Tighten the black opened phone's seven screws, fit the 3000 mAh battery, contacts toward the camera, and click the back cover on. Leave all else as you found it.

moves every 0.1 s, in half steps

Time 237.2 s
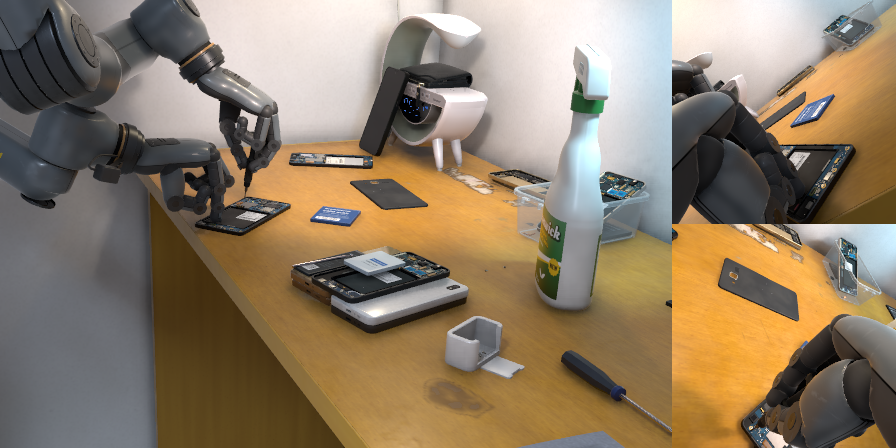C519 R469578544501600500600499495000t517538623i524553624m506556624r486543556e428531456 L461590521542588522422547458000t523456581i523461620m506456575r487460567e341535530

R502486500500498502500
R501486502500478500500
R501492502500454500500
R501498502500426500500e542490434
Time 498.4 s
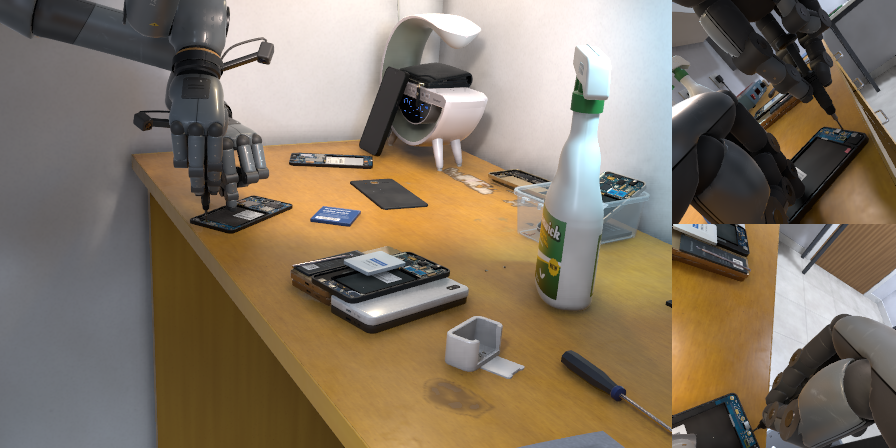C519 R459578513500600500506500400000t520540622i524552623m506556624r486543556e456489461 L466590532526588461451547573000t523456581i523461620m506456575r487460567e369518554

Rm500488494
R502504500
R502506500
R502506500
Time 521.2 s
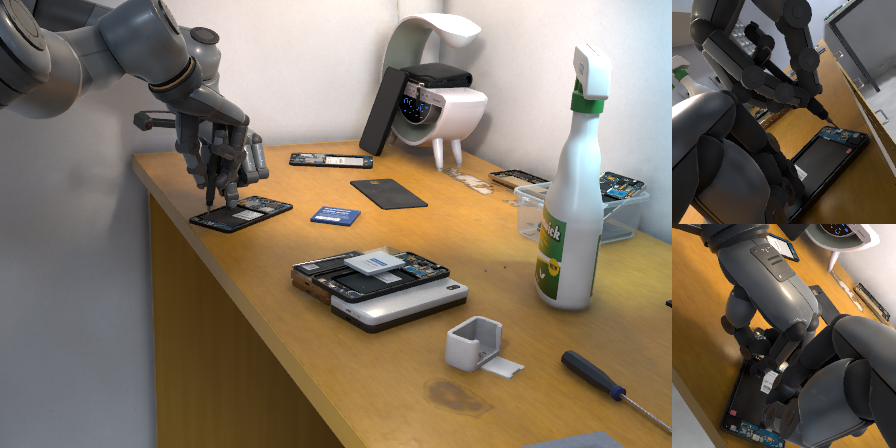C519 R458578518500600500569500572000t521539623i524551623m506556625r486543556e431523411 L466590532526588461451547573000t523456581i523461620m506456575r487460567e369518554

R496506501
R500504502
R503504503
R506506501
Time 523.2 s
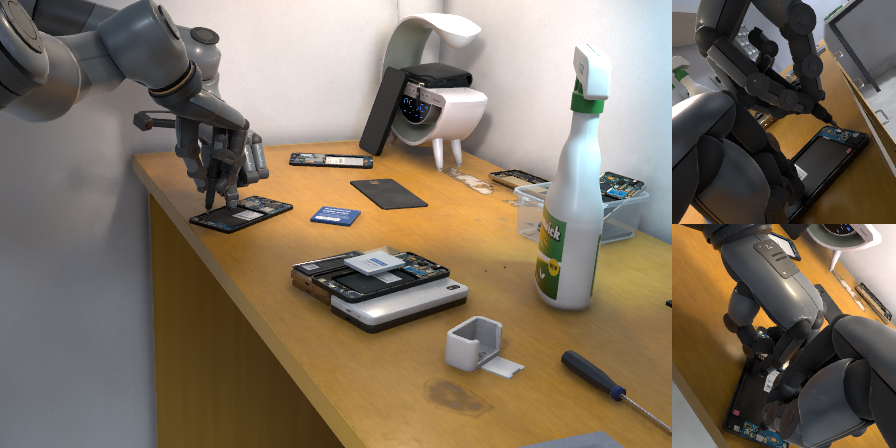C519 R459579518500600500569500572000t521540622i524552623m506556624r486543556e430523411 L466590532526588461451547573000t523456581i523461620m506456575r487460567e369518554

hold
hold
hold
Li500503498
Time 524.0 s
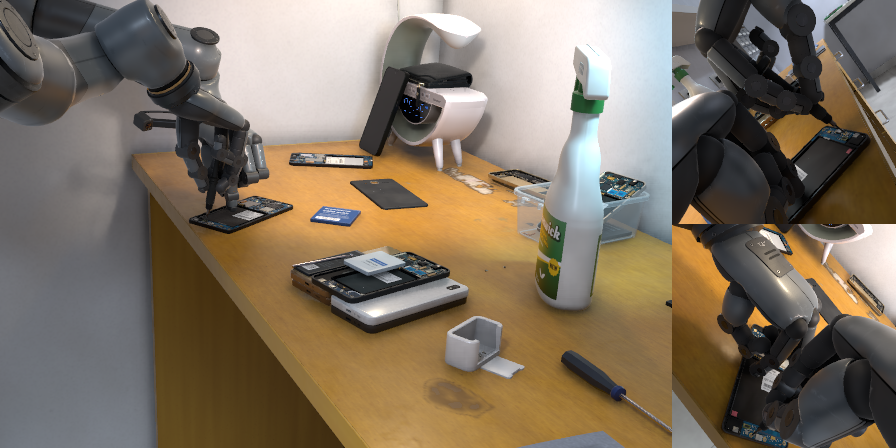C519 R459579518500600501577499564000t521540622i524552623m506556624r486543556e429525412 L466590532526588461451547573000t524456581i523461619m506456575r487460567e369518554

R505510497500578502500
R505510495500598502500e439542576
R504510493498608501500e441534591 Li500504498
R502510492498612501500e443524602
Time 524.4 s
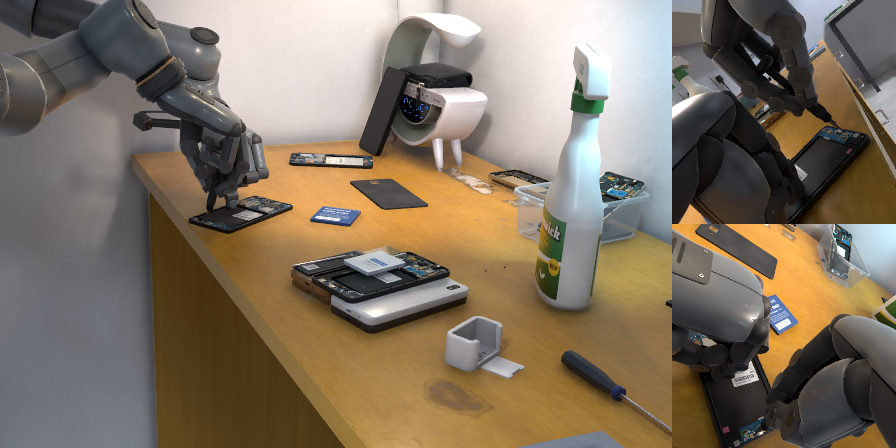C519 R460579517500600501600500509000t520540622i524551623m506557625r486543556e417533426 L466590532526588461451547573000t524456581i523461620m506456575r487460567e369518554

R500510492498612500500e447512609 Li500505498
R498510491498610500500e456500609
R495510495498580501500e471494579
R496508499498536501500 Li500504497
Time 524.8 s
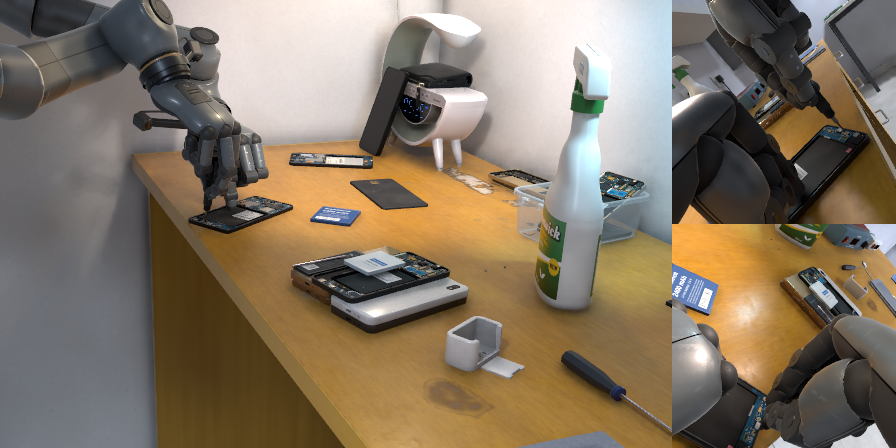C519 R460579516500600500579500439000t520540622i524551623m506557625r486543556e408534446 L466590532526588461451547573000t523457581i523460620m506456575r487460567e369518554

Li500504497
R500510498 Li500504498
hold
hold
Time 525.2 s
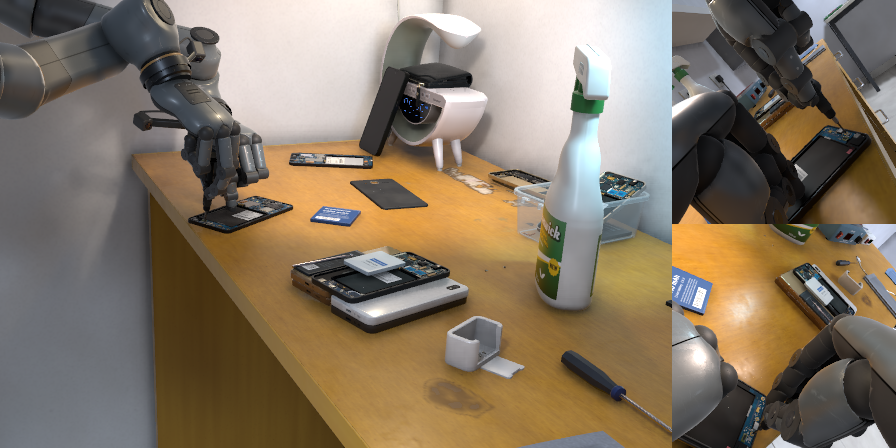C519 R460579515500600500578500438000t520540622i524551623m506557625r486543556e408533448 L466590532526588461450547573000t523456581i523461620m506456575r487460567e369518554

hold
R502498499 L498504500i500503498
R505486495501500502500 L500494498
R517478481510490502500t501518492i499492497m500484492 L505486497501496504500i500503498
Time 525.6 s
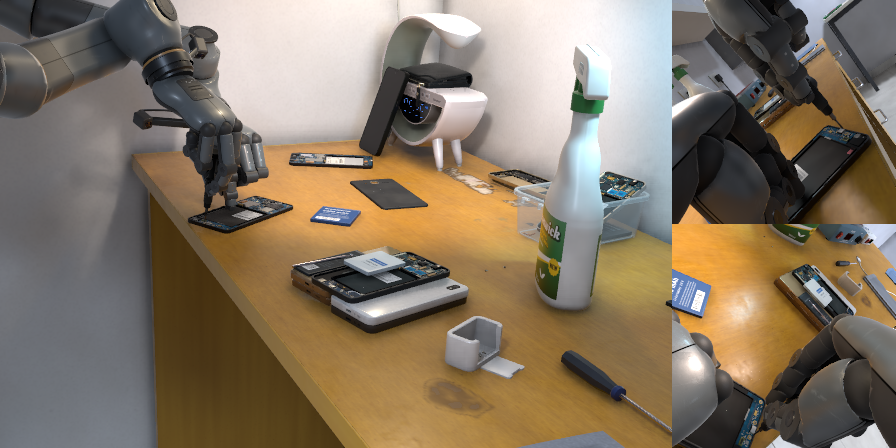C519 R461577515499600501579501438000t520540622i524551623m506557624r486543556e408534447 L466589532526588461450547573000t523456581i523462619m506456575r487460567e368519555

R529474466518476504500t499511496i500496499m500488495 L511478496502492509500i500497502
R538474452522470503500t499509497i500497499m500490496e516506407 L520478493502484517500i501492504
R543476449524468502500t499512495i500496498m500489495e520500398 L529480490503478521500i501492504
R543478449526466502500t499511496i500497498m500490495e512494398 L533484491505476524500
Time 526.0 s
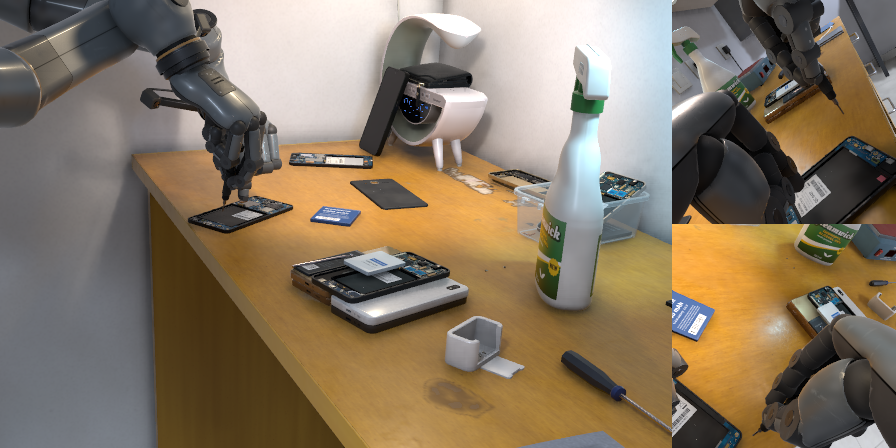C519 R469572505495598517590512459000t521539623i524552623m506556625r486543556e411535430 L471585531518592465435538566000t524456581i523454623m506456575r487460567e367518556

R543478451526466502500t498509497i500498499m500491496e502490404 L532486493507476524500
R542478452525468500500e497484409 L532484495507474524500
R543478451526470496500e494480412 L532484493507474524500
R543478449528470494500t499511496i500497499m500491495e492474414 L533484491507474522500e526480502
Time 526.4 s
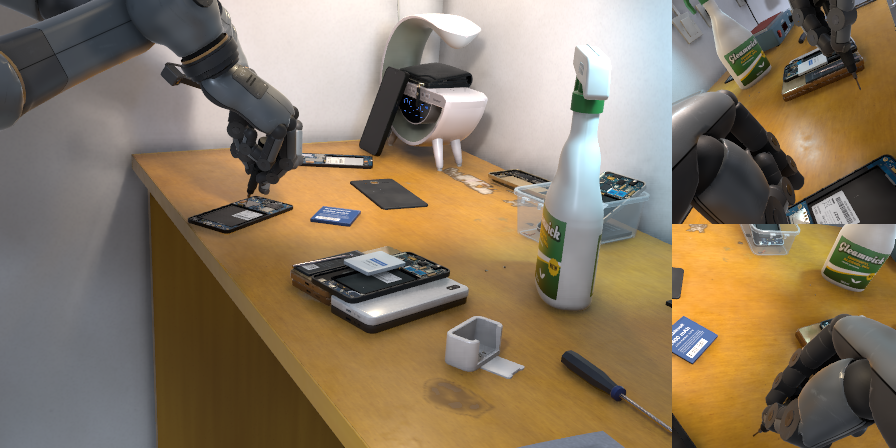C519 R477567496490594534597517484000t520539623i524552623m506556625r486543556e411532410 L478582530506596472419521554000t524456581i524453624m506456575r487460567e371515557

R540480452526472496500e494472422 L530486493507474520500
R523486471517482498500t499514494i500496498m500489494 L519490496505484512500
Rt499516494i500494498m500488494 L507496498503494505500
R500500500500500498500t499514494i500495498m500489494
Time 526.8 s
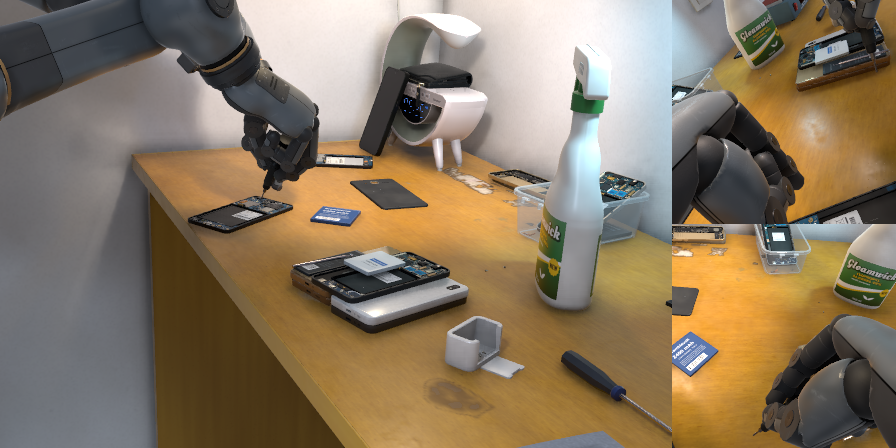C519 R482564491487590542599516497000t520539623i524551623m506556625r486543556e410528399 L481580529501597476413513547000t524456581i524453624m506456575r487460567e375512556

Rt499509497i500498499m500492496
hold
hold
L500500500
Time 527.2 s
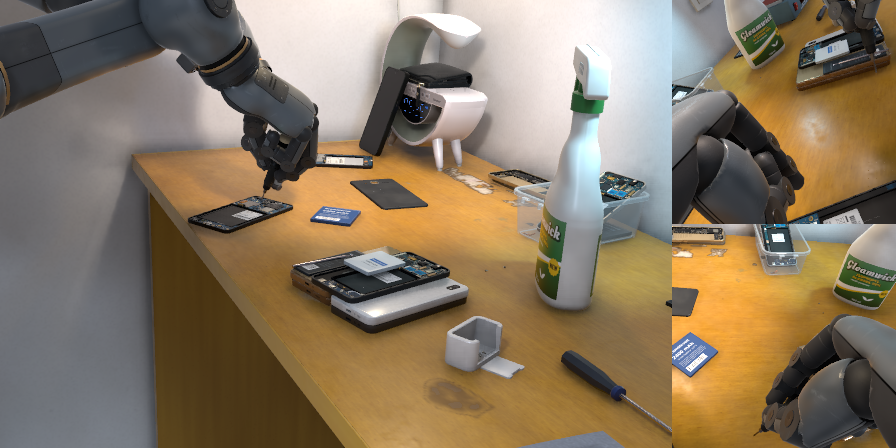C519 R482564491487590542599516497000t520539623i524552623m506556625r486543556e410528399 L481580529501597476413513547000t524456581i524453624m506456575r487460567e375512556

L500500500
R498498500
L500500498
R500500498
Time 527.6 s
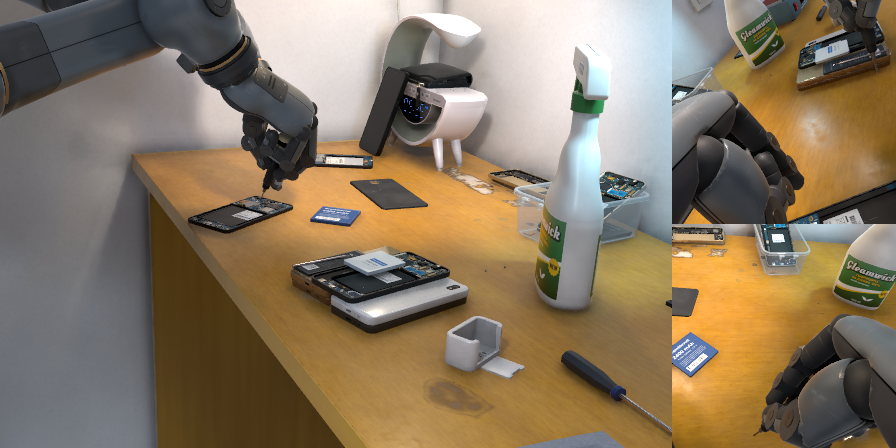C519 R481564491487590542599516497000t520539623i524552623m506556625r486543556e409528399 L481580529501597476413513547000t524456581i524453624m506456575r487460567e375512556

hold
hold
Lt500500502i500497501
Lt499501515i501483504
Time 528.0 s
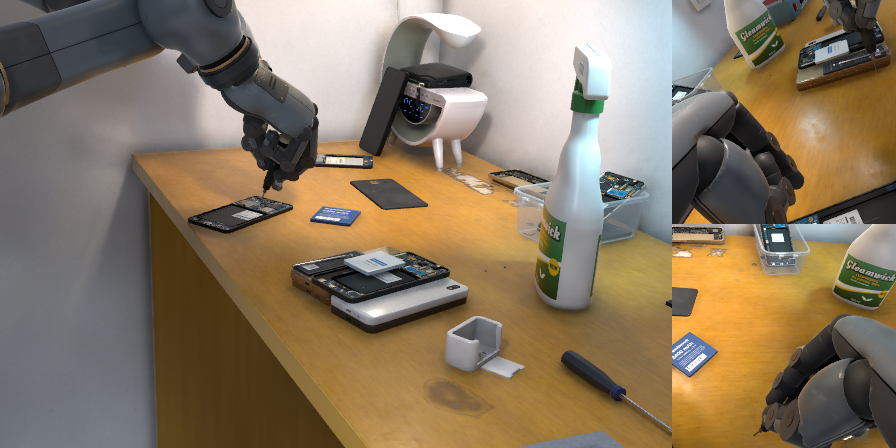C519 R482564491487590542599516497000t520539623i524552623m506556625r486543556e409528399 L481580529501597476413513547000t523456582i524451625m506456575r487460567e375512556

Lt496518536i503463504
Lt494546540i504451500
Lt495552525i504459496
Lt497540505
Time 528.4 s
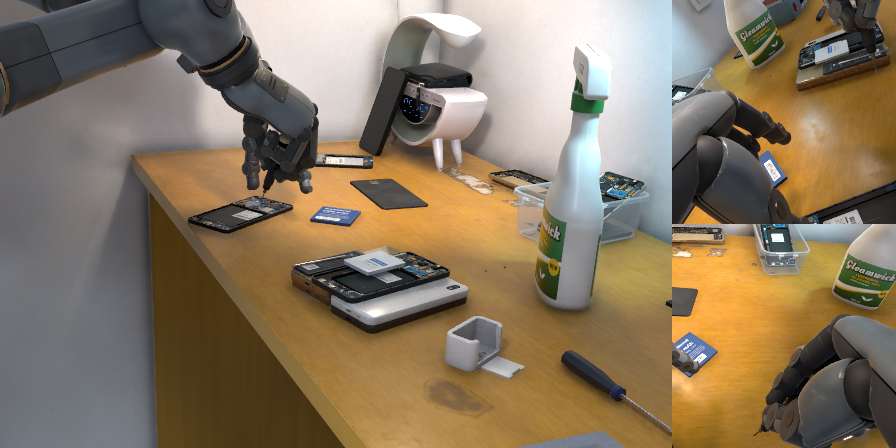C519 R482564491487590542599516497000t520539623i524552623m506556625r486543556e409528399 L481580529501597476413513547048t518494625i528403626m506456575r487460567e375512556

Lt499519497
hold
hold
hold
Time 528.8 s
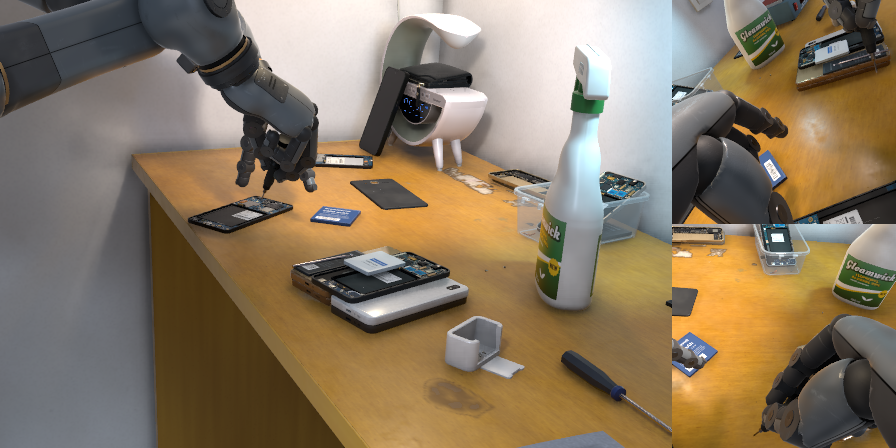C519 R482564491487590542599516497000t520539623i524552623m506556625r486543556e409528399 L481580529501597476413513547070t517513622i529396624m506456575r487460567e375512556

hold
R501500506504496499500 L498494500494486501500t500495502i499506501
R501502513509492498500 L496488499487472501500t500489502i499511501
R500502516511492498500 L496484499485468501500t500488501i499510500
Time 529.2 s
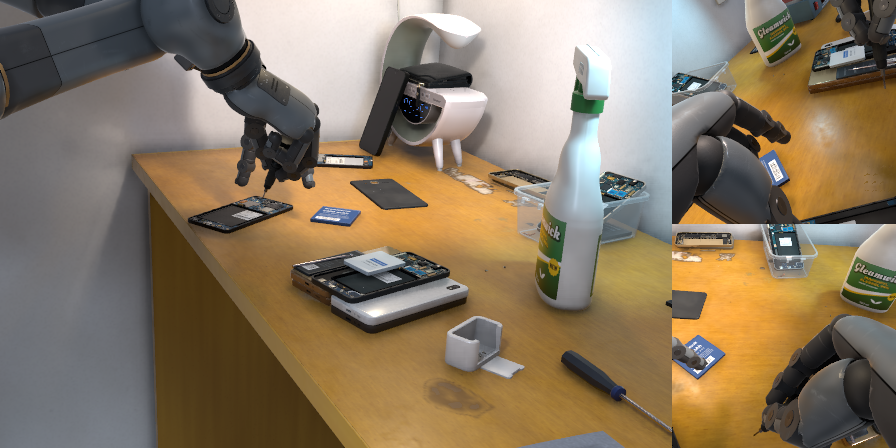C519 R482565492486588545599515501000t520539623i524552623m506556625r486543556e409528399 L481578529504595471407515534059t517507623i528406626m506456575r487460567e372514557

R502502517511492498500 L496482499485468503500t500489501i499507499
R502502517511492498500 L498484500485466505500i499507493
R503502515511492498500 L498486500485466505500i499511487
R502502517511492498500 L498486500485468505500t500498496i499511485
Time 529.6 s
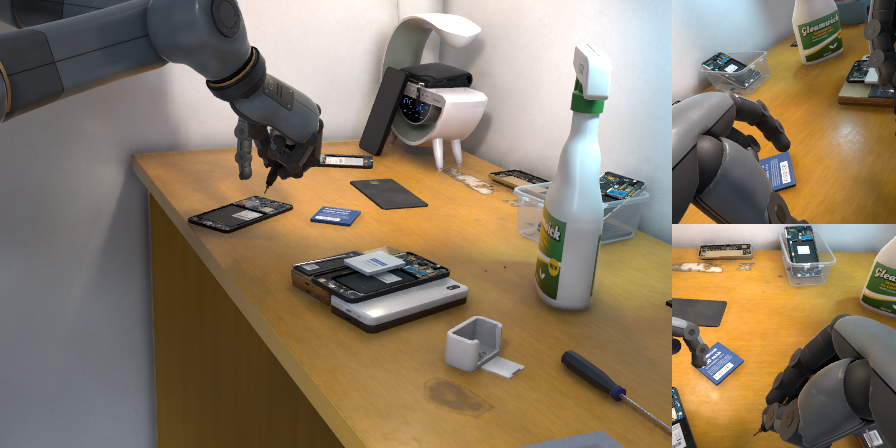C519 R482565496485585550599514507000t520539623i524552623m506556625r486543556e410527399 L480575529509592463402515512044t517497625i527416619m506456575r487460567e365519557

R502502517509492496500 L497486497484470506500t500494492i499510490
R502502517509492496500 L497486497484470506500t500490486i499510496
R502502517511492496500 L499484498484468506500t500490486i499510499
R503502515511492496500 L498484500482468508500t500490491i499505500
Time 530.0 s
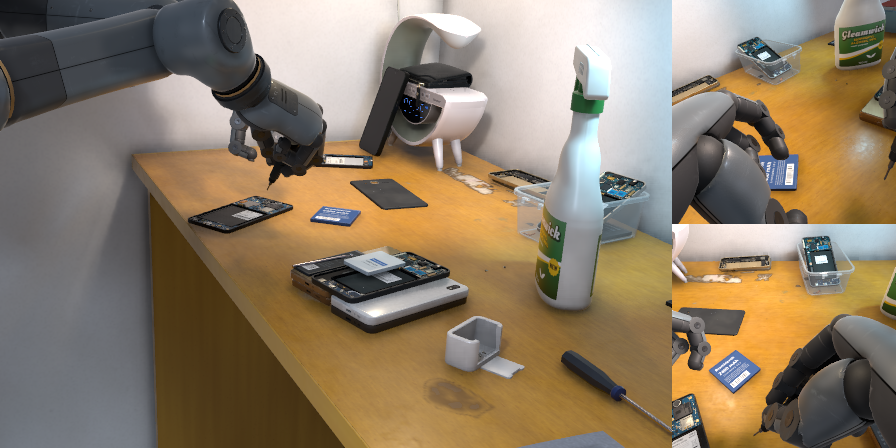C519 R483565500483582555598511514000t520539623i524552623m506556625r486543556e410527399 L480572528514588454401510488027t517487612i526430609m506456575r487460567e360524552

R503502515511492496500 L496484499481470510500t500490496i499504500e486512489
R502502517511492496500 L496486499481472510500t500490499e490506500
R502502517511492498500 L496488499481472510500t500497500e491504504
R502502517511492496500 L498486500481472510500t500499500e494502501
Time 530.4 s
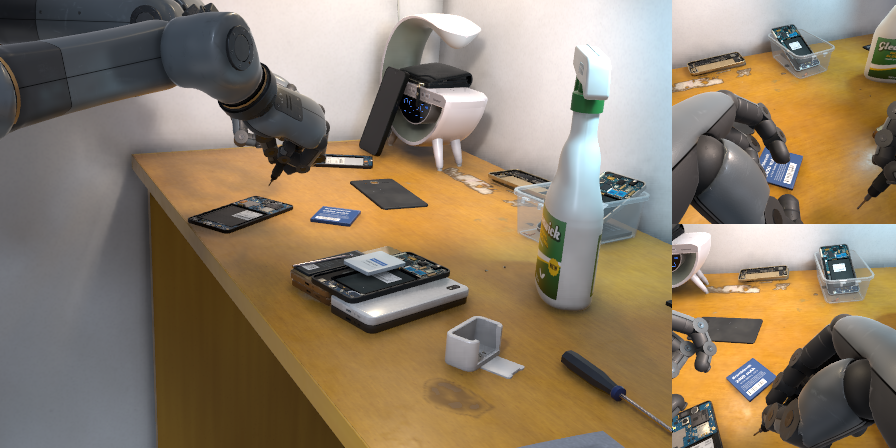C519 R483566503481578560598507521000t520539623i524552623m506556625r486543556e411527399 L479569527519582446406499466015t517476608i526433609m506456575r487460567e357526551

R502504517511492496500 L498484500481472512500t500499500e496504493
R502504517509492496500 L499484498480472514500t500500499i500501499e498504493
R503502515509492496500 L499488498480474514500t501497498i500504498m500500498r500500498e500502500
R503502515511494496500 L499490498480474514500t500498500i500499500m500499500r500501500e501502496
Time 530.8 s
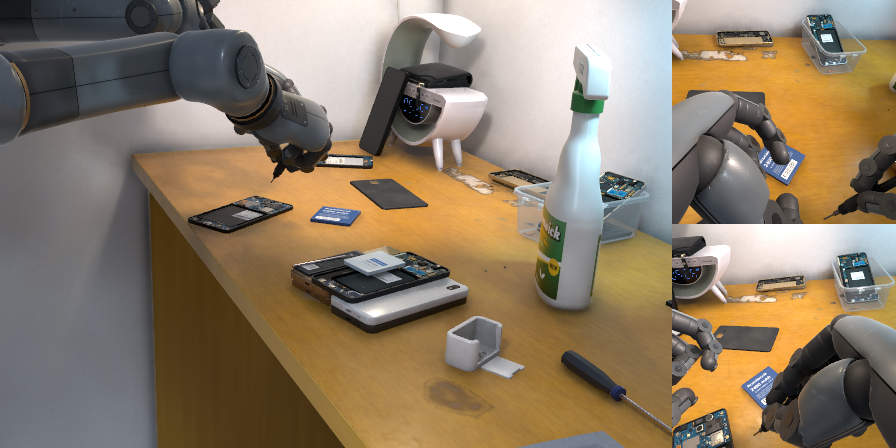C519 R484567508480573565596502528000t520539623i524552623m506556625r486543556e413527399 L479565527524575438417482447012t517475607i526436608m506456574r487460566e357527550

R502502517511494496500 L499496494480476514500m500500501r500500501e503500497
R502502517511492496500 L505510479486484509500i500498501m500500501r500500501e511496498
R503502515509494496500 L509524469493492504500e515492499
R502502509507496498500 L510518476e513494499
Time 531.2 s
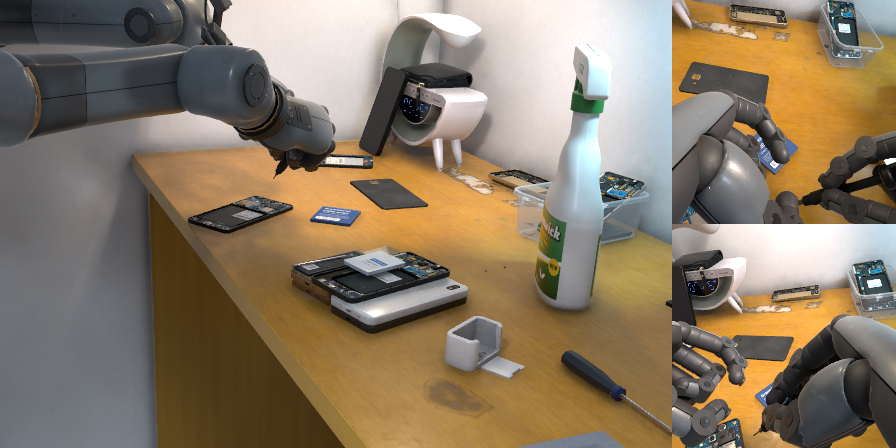C519 R484567511478568570595498532000t520539623i524552623m506556625r486543556e416526400 L481568522526570434424473441013t517474608i526434609m506456575r487460567e358526549

hold
hold
R498498501
L498500500
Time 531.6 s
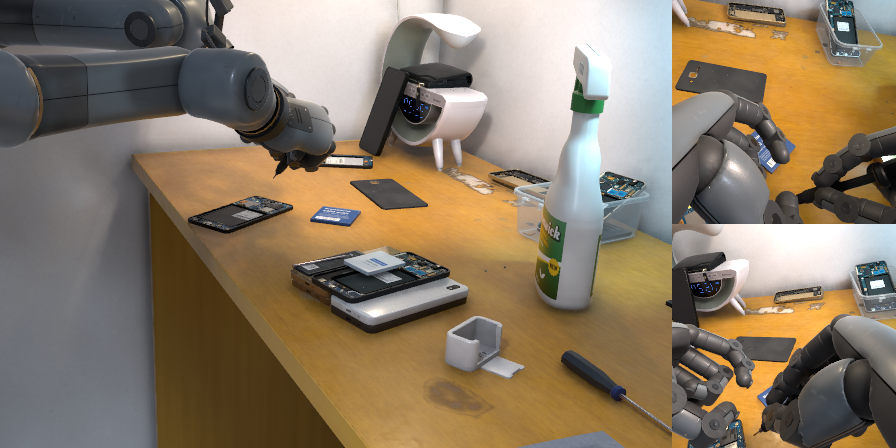C519 R484567511478568570595497533000t520539623i524552623m506556625r486543556e416526400 L481568522526570434424473441012t517474608i526434609m506456575r487460567e359526549

hold
L501504496500498502500
L503512488499494506500e507498498
L502518482496492507500e511496496
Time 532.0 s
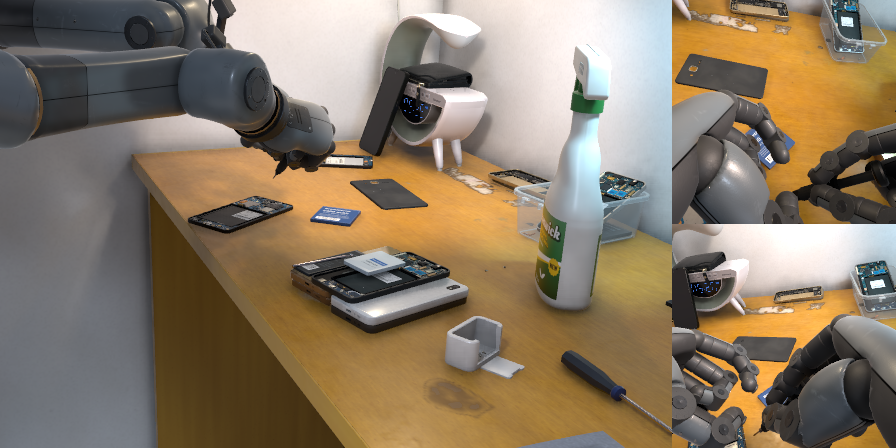C519 R484567511478568570595497532000t520539623i524552623m506556625r486543556e416526400 L481570520526571434427470439012t517474608i526434609m506456575r487460567e360526549

L502520482496492507500e511496496
L504518484496492507500e511496496
L503518486497494505500e511496496
Rt499510496m500493497 L503514488499496504500e510494500
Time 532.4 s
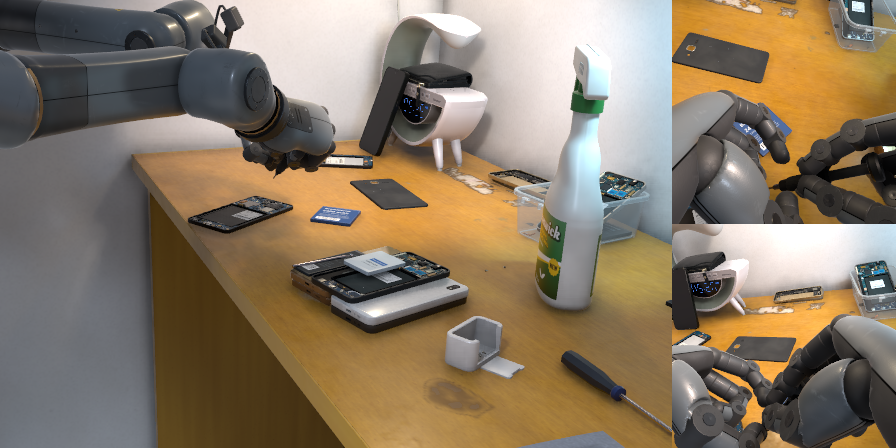C519 R484567511478568570595497532000t520539623i524552623m506556625r486543556e416526400 L482574517526570433431465436012t517474608i526434609m506456575r487460567e362525548

L502510490500498502500e509494504
L502506492e507496504
L502508492
L501506494
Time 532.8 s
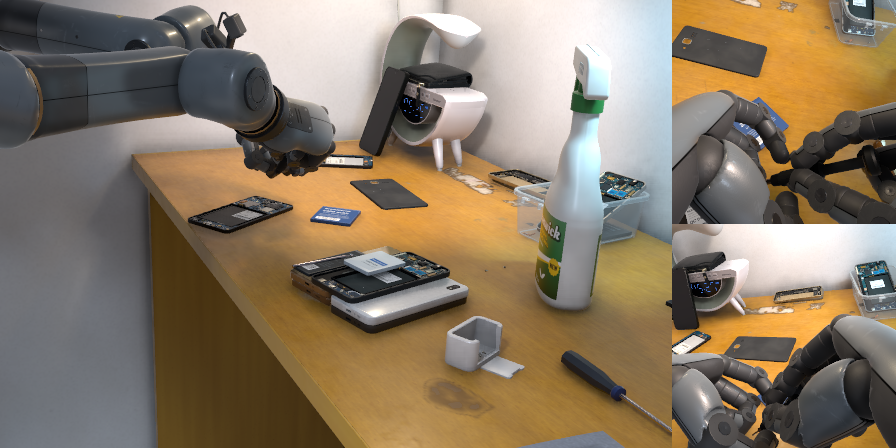C519 R484567511478568570595497532000t520539622i524552623m506556625r486543556e416526400 L482575515526570434432465436012t517474608i526434609m506456575r487460567e364524548

hold
hold
L500500500t500497500i500503500
Lt500495500i500505500
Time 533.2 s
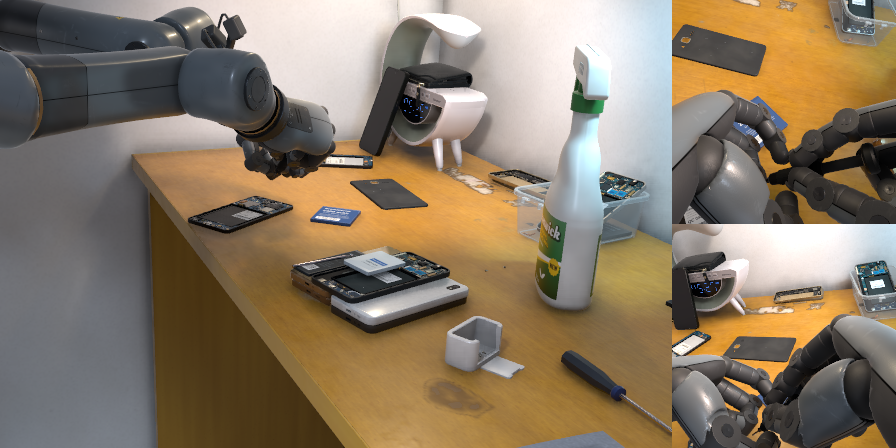C519 R484567511478568570595497532000t520539622i524552623m506556625r486543556e416526400 L482575515526570434432465436012t517473608i526434609m506456575r487460567e364524548

Li500505500
Li500505500
Li500505500
Lt500499500i500505500
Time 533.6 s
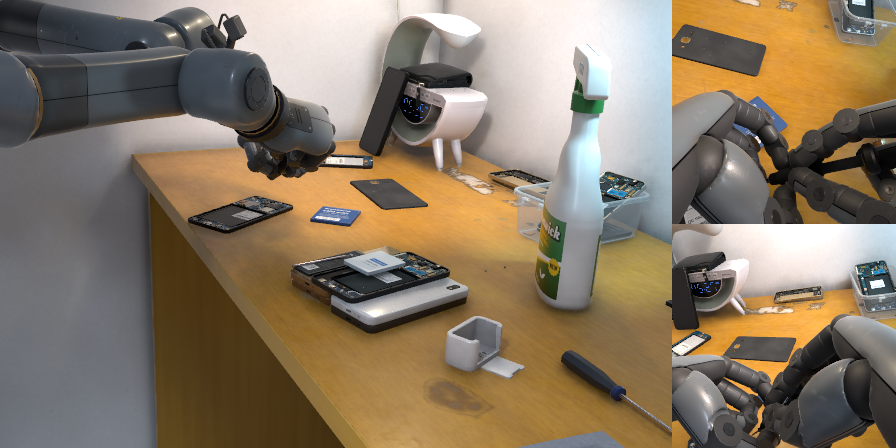C519 R484567511478568570595497532000t520539622i524552623m506556625r486543556e416526400 L482575515526570434432465436004t517469608i525441609m506456575r487460567e364524548

Lt500498500i500505500
Lt500496500i500505500
Lt500499499i500502499
Lt501495497i500505496m500500498r500500498
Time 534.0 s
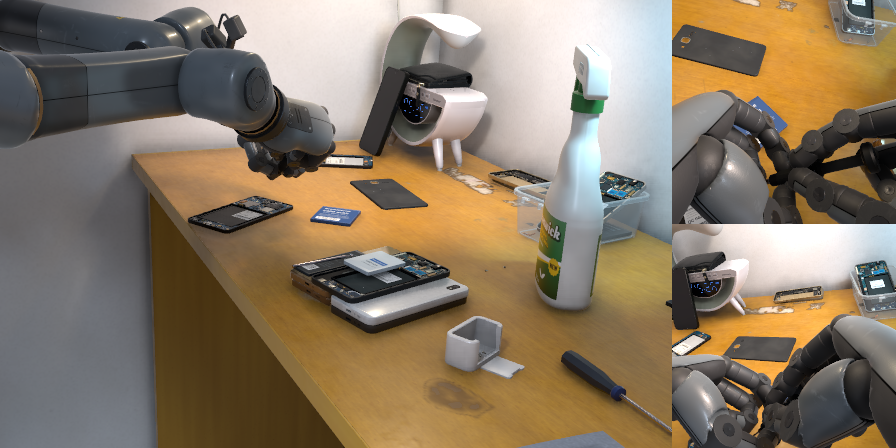C519 R484567511478568570595497532000t520539622i524552623m506556625r486543556e416526400 L482575515526570433432465436001t517468608i525444609m506456575r487460567e364524548

Lt501491495i499509494m500500497r500500497
Lt501489495i499510494m500500497r500500497
Lt502489495i499510494m500500497r500500497
Li499510495m500500497r500500497
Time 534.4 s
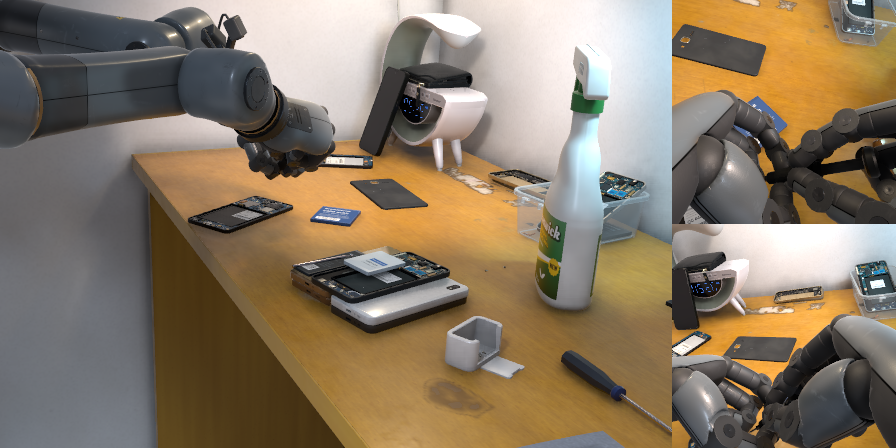C519 R484567512478568570595497533000t520539622i524552623m506556625r486543556e416526400 L482575515526570433432465436000t517466606i525446608m506456572r487460563e364524548

Lt502490496m500500497r500500497
Lm500500497r500500497
hold
Li499510494m500500497r500499497
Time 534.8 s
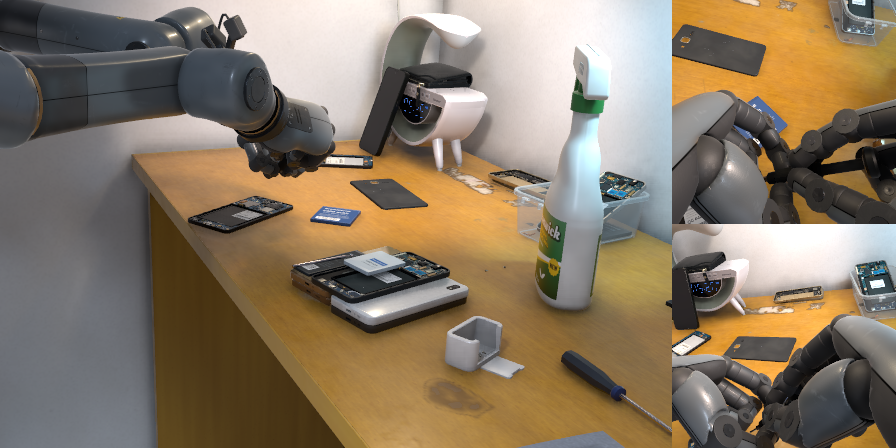C519 R484567511478568570595497532000t521539622i524552623m506556625r486543556e416526400 L482575515526570434432465436000t516465607i525446608m506456568r487460559e364524548

hold
Lt502492497i499508496
Lt501497499i500503499m500500501r500501501
Lt500501500i500499500m500500502r500501502
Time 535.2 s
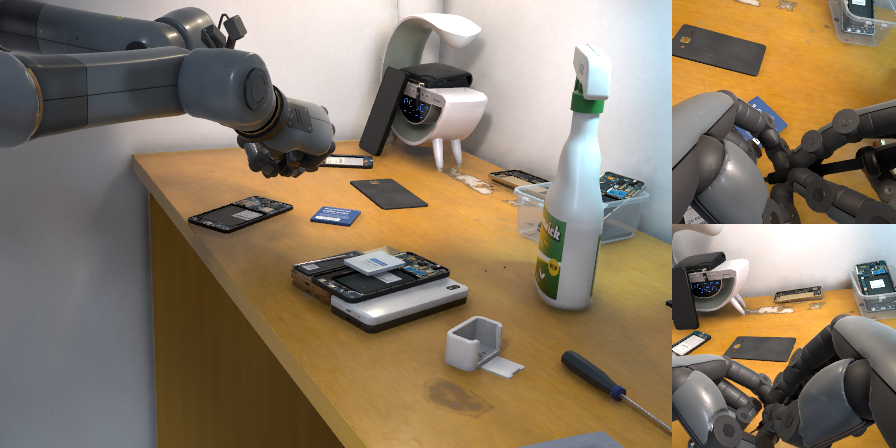C519 R484567511478568570595497532000t520539622i524552623m506556625r486543556e416526400 L482575515526570434432465436000t517466607i525446609m506456566r487459558e364524548

Lt500501500
Lt500502499i500499499
Lt500502499i500498499
Lt500506501i501493500m500500501r500500501
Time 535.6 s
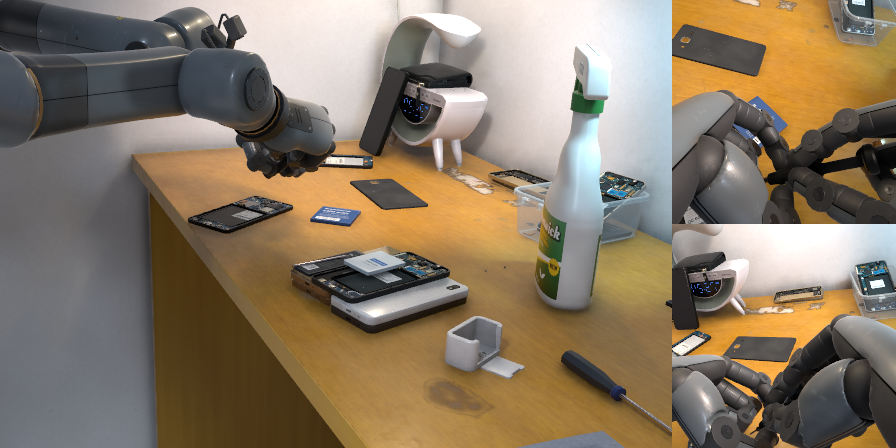C519 R484567511478568570595497532000t520539622i524552623m506557625r486543556e416526400 L482575515526570434432465436003t516469606i525443608m506456568r487460559e364524548

Lt501505501i501492500m500500504r500500504
Lt501502501m500500505r500500505
Lt500499500i500498500m500500505r500500505
Lt500498500
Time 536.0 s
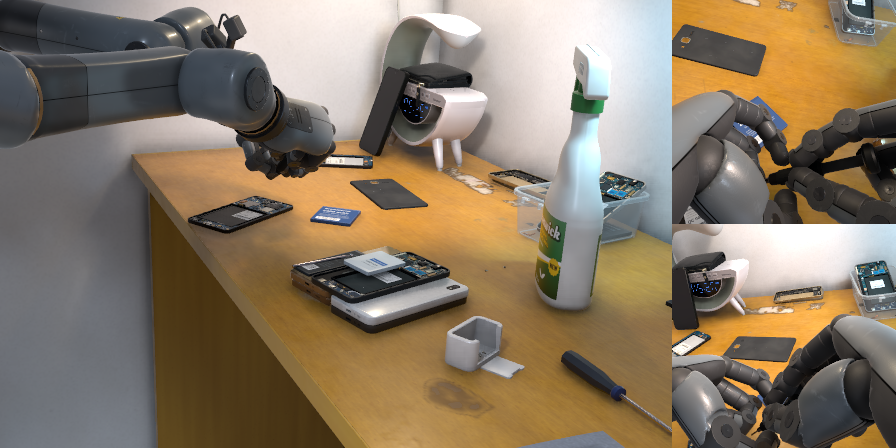C519 R484567511478568570595497532000t520539622i524552623m506557625r486543556e416526400 L482575515526570434432465436009t517472608i526436609m506456573r487460565e364524548

L500498502m500500502r500500502
L499496504
L499496504r500500501
hold
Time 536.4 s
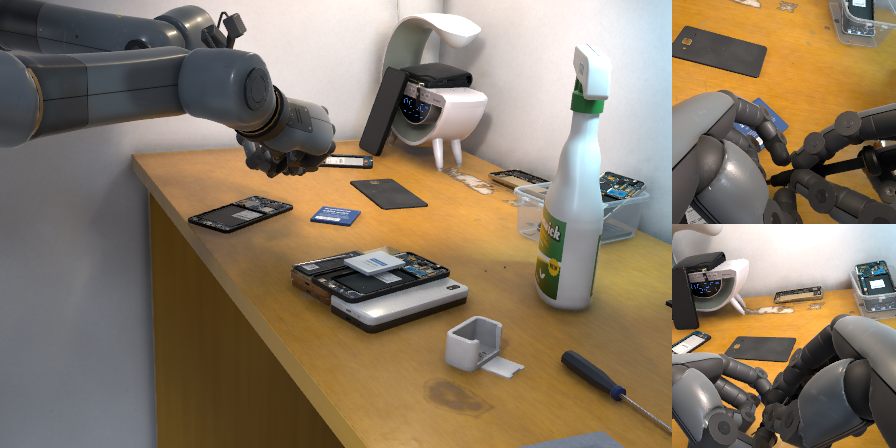C519 R484567511478568570595497532000t520539622i524552623m506557625r486543556e416526400 L482575515526570433432465436008t517471608i526436609m506456575r487460566e364524548

hold
Lt500499500i500502500
Lt500496500i499505500
hold
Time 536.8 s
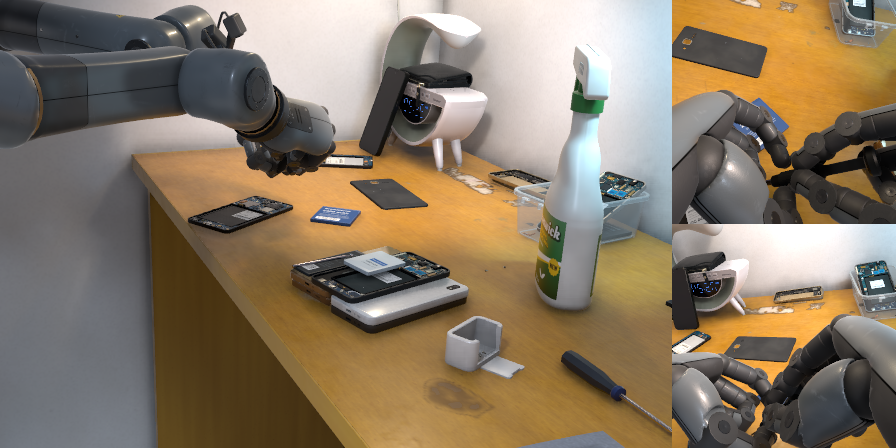C519 R484567511478568570595497532000t520539622i524552623m506557625r486543556e416526400 L482575515526570433432465436005t517469608i525439609m506456575r487460567e364524548

Li499505500
Lt500502500i499505500
Lt500503500i499505500
Lt500500499i500500499
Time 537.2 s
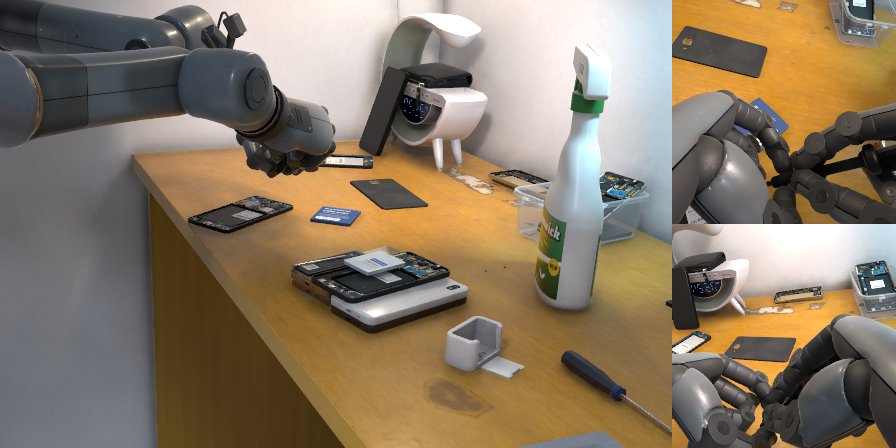C519 R484567511478568570595497532000t520539622i524552623m506557625r486543556e416526400 L482575515526570434432465436003t517470608i525444609m506456575r487460567e364524548

Lt501495498i500503498m500500499r500500499
Lt501491497i499506496m500500497r500500497
Lt501494498i500505498
Lt501494498i500505497m500500497r500500497
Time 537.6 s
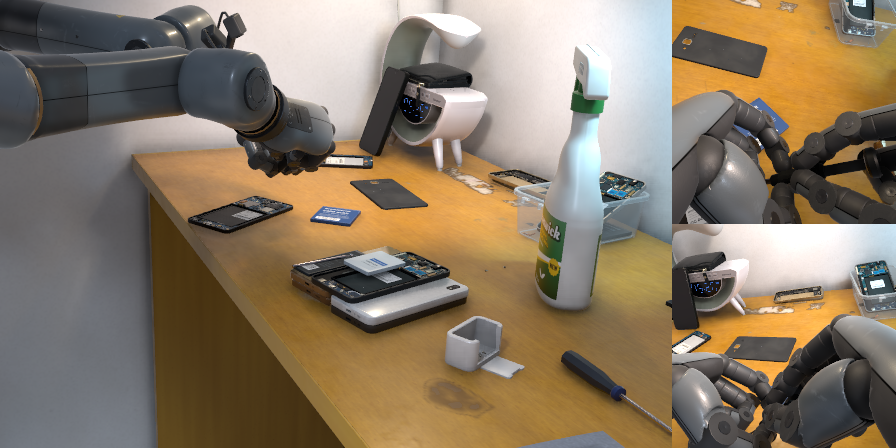C519 R484567511478568570595497532000t521539622i524552623m506557625r486543556e416526400 L482575515526570434432465436000t517467607i525445608m506456572r487460564e364524548

Lt501494498i499506497m500500497r500500497
Lt501493498m500500497r500500497
Lm500500497r500500497
Li499507497m500500497r500500497
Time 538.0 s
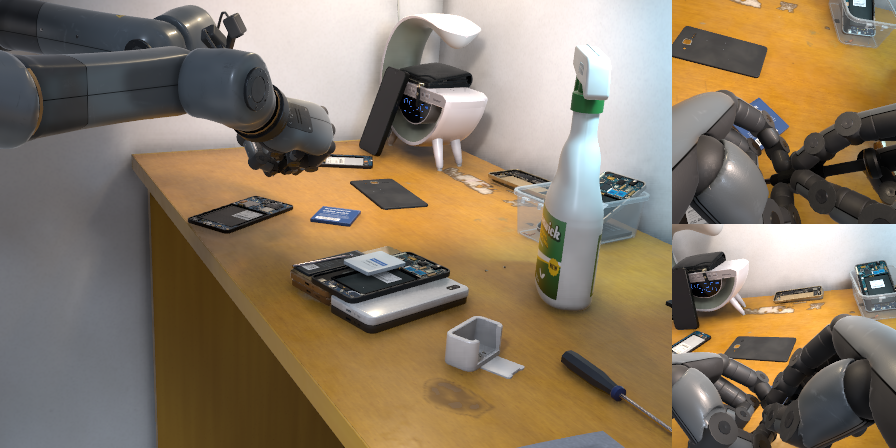C519 R484567511478568570595497532000t520539622i524552623m506557625r486543556e416526400 L482575515526570434432465436000t517466607i525445608m506456568r487460560e364524548

Lt502493497m500500497
Lm500500497r500499498
Rt499507498m500494497 Lt502492497i500508496m500500497
Rt500502499i500499500m500498499 Lm500499498r500499499
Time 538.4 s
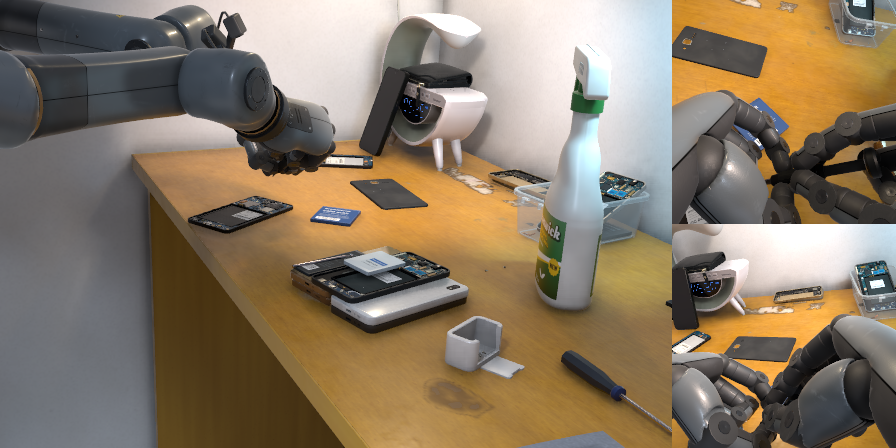C519 R484567511478568570595497532000t521539623i524552623m506557625r486543556e416526400 L482575515526570434432465436000t517466607i525445609m506456564r487459558e364524548

Rt500499500i500501500m500501500 Lr500499499
Rt500499500i500502500m500501500 Lt502491496r500499499
Rt500499500i500502500m500502500 Li500508495r500499499
Rt500498500i500503500m500502500
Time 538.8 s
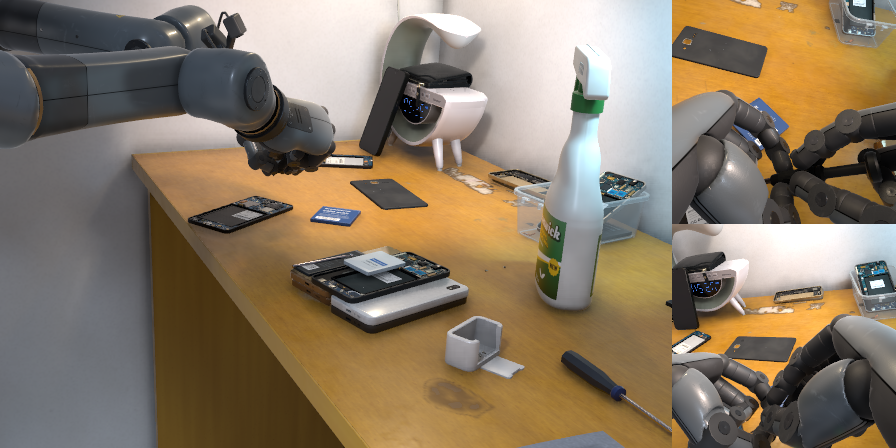C519 R484567511478568570595497532003t521537623i524554623m506559625r486543556e416526400 L482575515526570434432465436000t517466607i525445609m506455564r486458557e364524548

Rt499494500i501507500m500507499r500499502 Li499509495
Rt497486500i501514501m500512499r500499505 Lt502491496
Rt497482501i502518502m500515500r500499505
Ri501516501m500512500r500499505 Li499509494
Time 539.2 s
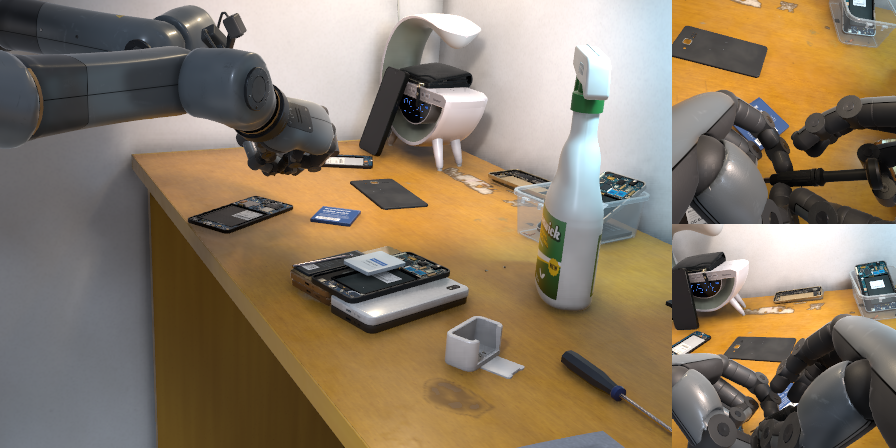C519 R484567511478568570595497532031t519524623i526570625m506572625r487542561e416526400 L482575515526570434432465436000t515466607i525445609m506455564r486457557e364524548

Rt498489501r500499505 Lt503490496
Rt498490501r500499504 Lt504489496i499510494
Rt498490500r500499503 L500498500
Rt498489500
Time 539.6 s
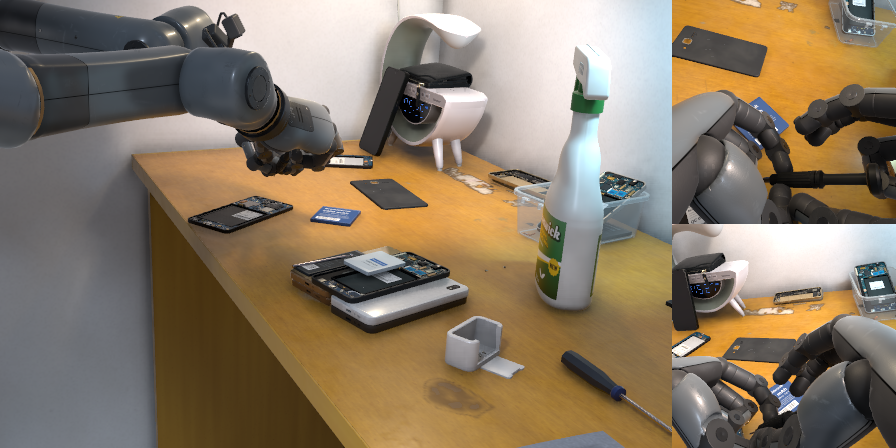C519 R484567511478568570595497532040t518520623i526577625m506577625r487540566e416526400 L482575515526570434431465436000t515466607i525446608m506455564r486457557e364524548

Rt498489500
hold
Rt498490500
Rt498489500
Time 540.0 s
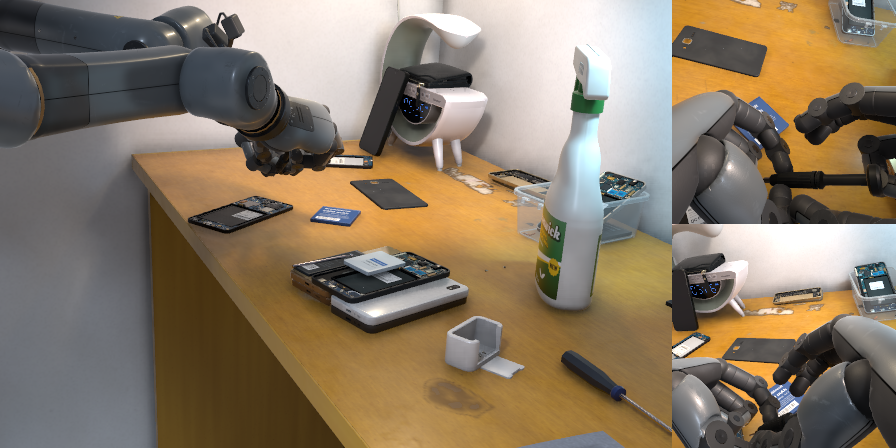C519 R484567511478568570595497532042t517518623i526577625m506577625r487540566e416526400 L482575515526570434431465436000t515466607i525446608m506455564r486457557e363524548

hold
Rt498489501
R497500497
R500492490
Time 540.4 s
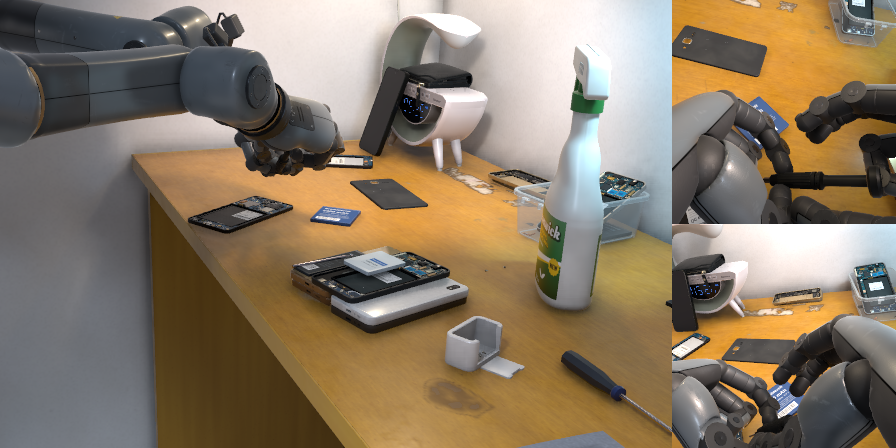C519 R485566511478568570595497532044t516516624i526577625m506577625r487540566e416526400 L482575515526570434431465436000t515466607i525446608m506455564r486457557e363524548

R507480481
R513468470
R520458466t501504500
R520458466t501508500
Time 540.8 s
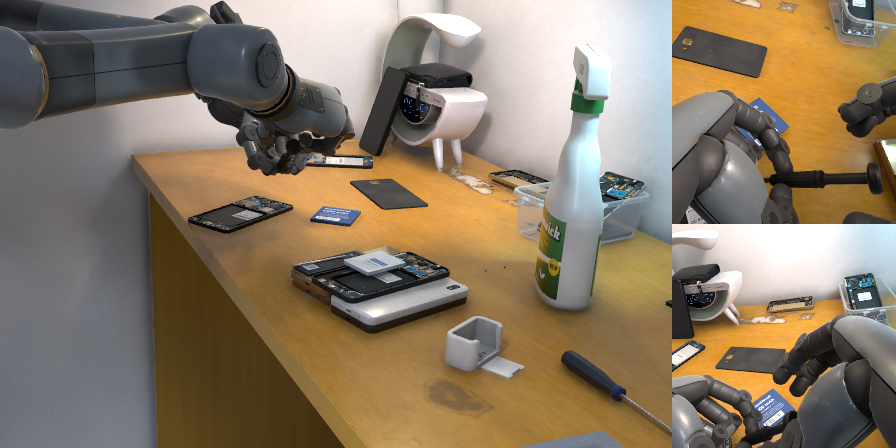C519 R488559505478568570595497532050t516510624i526577625m506577625r487540566e419522394 L482575515526570434432465436000t515466607i525446608m506455564r486457557e364524548

R518460467t502502500 L498500501502500500500
R511466464495496495500t501504500 L487498509509498506500e498494516
R503476462491492487500t501504500i500499500m500498500 L475496519516494512500t505489495e499488531
R490496465486486482500t501513499i500494500m500494499r500500499 L472496524520492513500e495488528
